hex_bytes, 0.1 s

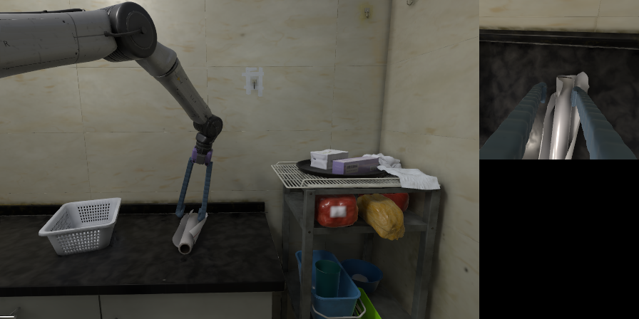R -217 424 1085, -24 95 21, 97 23 4, 64. Camera 489, 0 17 99, 100 1 0

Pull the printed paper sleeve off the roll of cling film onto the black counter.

8068067DF8BD80882DA99
